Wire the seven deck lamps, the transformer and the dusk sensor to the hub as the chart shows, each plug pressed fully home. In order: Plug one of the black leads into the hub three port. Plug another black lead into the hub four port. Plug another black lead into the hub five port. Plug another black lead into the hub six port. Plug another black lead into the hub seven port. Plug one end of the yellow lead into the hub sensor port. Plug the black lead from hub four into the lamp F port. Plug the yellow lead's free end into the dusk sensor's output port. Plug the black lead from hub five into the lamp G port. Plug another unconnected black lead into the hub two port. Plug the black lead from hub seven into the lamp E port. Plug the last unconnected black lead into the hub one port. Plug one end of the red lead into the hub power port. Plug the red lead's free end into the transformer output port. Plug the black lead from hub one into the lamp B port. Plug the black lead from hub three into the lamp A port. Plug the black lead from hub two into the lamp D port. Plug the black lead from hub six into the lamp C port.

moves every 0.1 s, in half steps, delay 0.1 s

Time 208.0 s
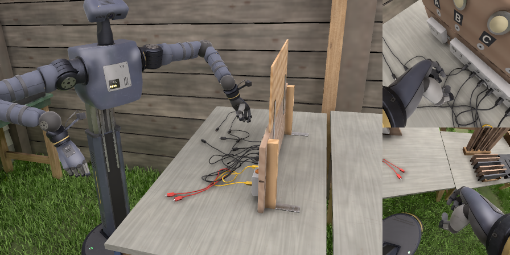C522 R396660543508591542556530423014t518527606i517567608m506543574r490540566l479539560e302595566 L562670667506585447442460429014t518473607i517432608m506456575r490460566l479461560e516589743

L465448505508532491500
L477466503506522494500
L491484499
L498496499500502500500
hold
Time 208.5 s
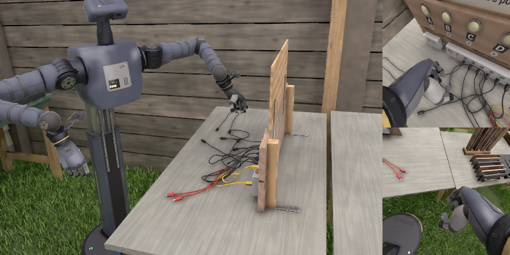C522 R396660543508591542556530423014t518527606i517567608m506543574r490540566l479539560e302595566 L554658668499588453423469444014t518473607i517432608m506456575r490460566l479461560e510587750

hold
B500500501
B500500511
B500500528
R502500501 L501502503 B500500545
R503498502 L501502505 B500500556
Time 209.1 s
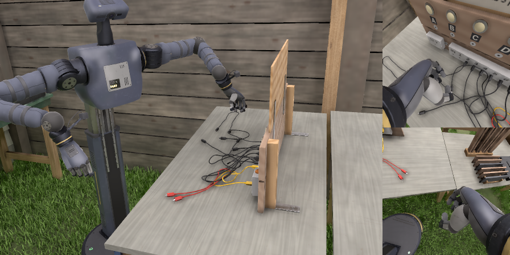C522 R401660543507591542559530425014t518527606i517567608m506543574r490540566l479539560e306595562 L553658674501588453425469442014t518473607i517432608m506456575r490460566l479461560e507587754

R503498502 B500500560
B500500556
B500500544
L499498497 B500500527
hold
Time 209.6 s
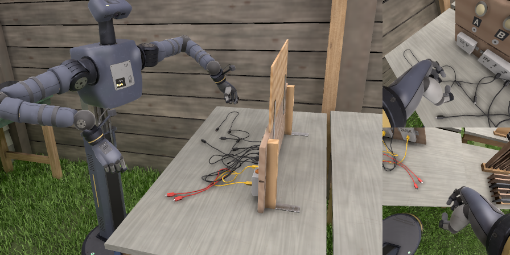C522 R427660547498591542572530438014t518527606i517567608m506543574r490540566l479539560e330594546 L550658706510588454438469428014t518473607i517432608m506456575r490460566l479461560e487587775

R497500498 L500498496
hold
hold
hold
hold
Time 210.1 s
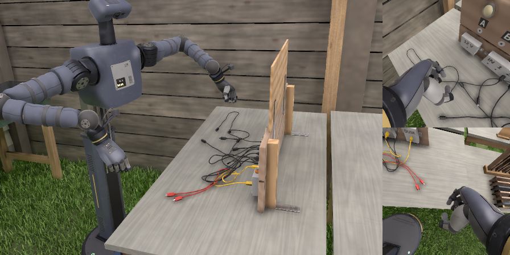C522 R428660547497591542574530439014t518527606i517567608m506543574r490540566l479539560e332595546 L549658708511588454439469427014t518473607i517432608m506456575r490460566l479461560e485587776

L502502492498510503500
L506504482496522507500
L512510472493536512500
L514516464493548516500
L516522458494556518500
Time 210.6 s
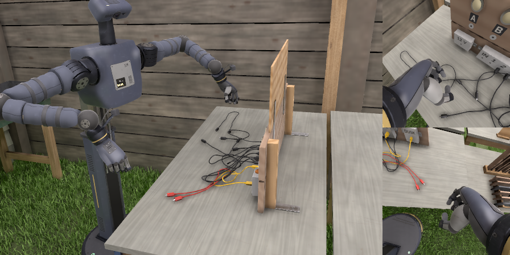C522 R428660547498591542573530439014t518527606i517567608m506543574r490540566l479539560e332595546 L550659704499587451430464438014t518473607i517432608m506456575r490460566l479461560e487587776

L518526455495560516500
L518528455496560514500
L517530456498560511500
L514532457501560505500
L513534459501558503500
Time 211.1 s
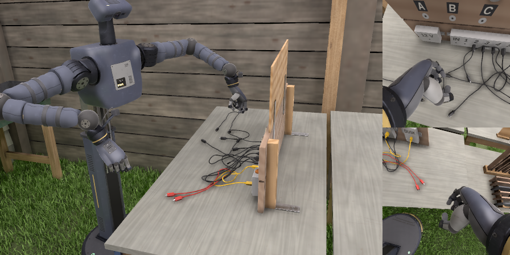C522 R428660547497591542573530439014t518527606i517567608m506543574r490540566l479539560e332595546 L553666693461582459415451483014t518473607i517432608m506456575r490460566l479461560e499591766

L513536459498556499500
L510538459498556496500e536516451
L508538463495554492500
L508538463492554490500
L504542465490554489500
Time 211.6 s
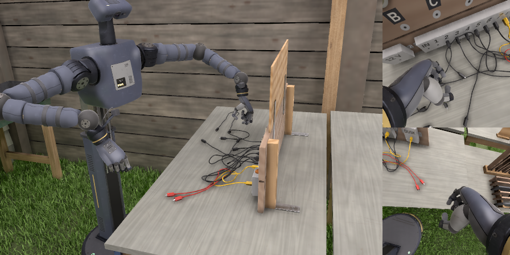C522 R428660547497591542573530439014t518527606i517567608m506543574r490540566l479539560e332595546 L556676682446582483418452530014t518473607i517432608m506456575r490460566l479461560e510596753

L503542467487552487500
L501542470482550487500
L500544472477550488500
L498544476473550491500
L496546479470548492500
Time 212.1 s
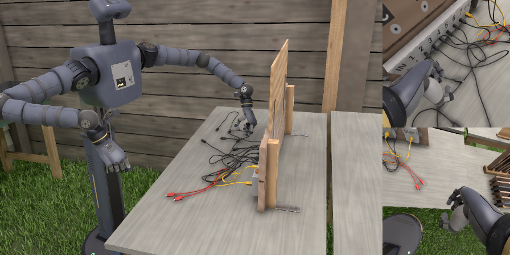C522 R428660547497591542573530439014t518527606i517567608m506543574r490540566l479539560e332595546 L557686675449586496436465568014t518473607i517432608m506456575r490460566l479461560e514606742

L494546483466546494500
L493544489467542497500
L492534493472532500500
L493522496481520500500
L497510498490510501500
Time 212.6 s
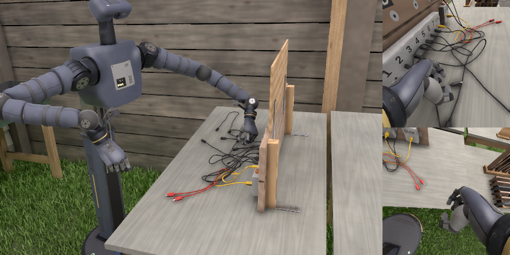C522 R428660547497591542573530439014t518527606i517567608m506543574r490540566l479539560e332595546 L556699670451587491471494596014t518473607i517432608m506456575r490460566l479461560e514621731

hold
hold
hold
hold
hold
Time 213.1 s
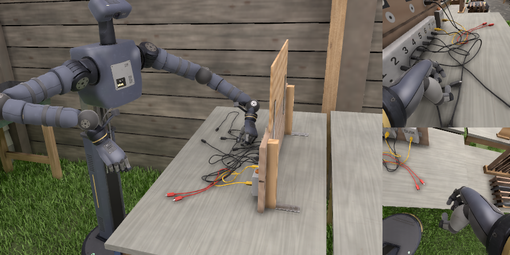C522 R428660547497591542573530439014t518527606i517567608m506543574r490540566l479539560e332595546 L555700669451586489476498597014t518473607i517432608m506456575r490460566l479461560e513623728

hold
L482518499502496492500e495494527
L467534497504494486500e490494545
L470538499
L484532500
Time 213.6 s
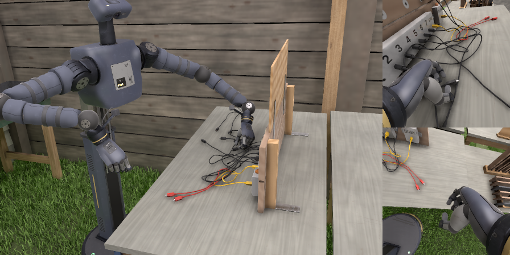C522 R428660547497591542573530439014t518527606i517567608m506543574r490540566l479539560e332595546 L551705669456589490473498596014t518473607i517432608m506456575r490460566l479461560e512622733

L494528499
L498522499
L497512501500500500500
L496512502
hold
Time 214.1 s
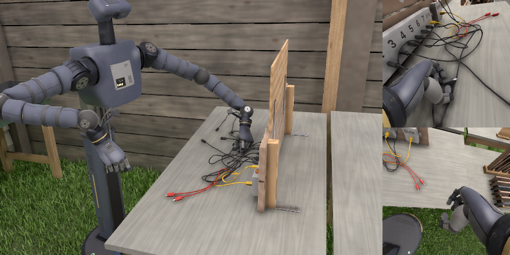C522 R428660547498591542573530439014t518527606i517567608m506543574r490540566l479539560e332595546 L551709669457590489473498596014t518474606i518433607m506456575r490460566l479461560e511625731

Lt499500500
Lt499496500i500503501
Lt499495500i500504501
hold
Li500504501
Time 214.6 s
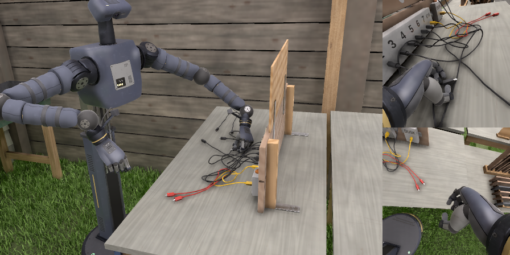C522 R428660547498591542573530439014t518527606i517567608m506543574r490540566l479539560e332595546 L551709668457590489473499596011t518472606i518435607m506456575r490460566l479461560e511625731

Li500504501
Lt499497500i500504501
Lt499502500i500504500
Li500504500
Li500504500
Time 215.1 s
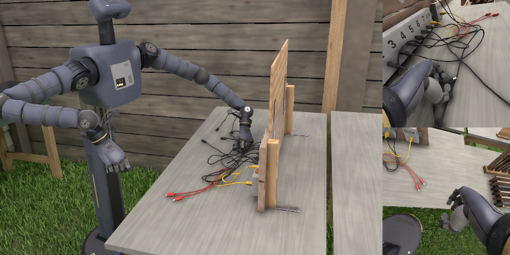C522 R428660547498591542573530439014t518527606i517567608m506543574r490540566l479539560e332595546 L551709668457590489473499596007t518469606i518440607m506456575r490460566l479461560e511625731

Li500504501
Li500504501
Lt500501501i500499501
Lt500492498i501506497m500500498r500500498l500500499
Lt502484493i503513492m500500497r500500497l501500497
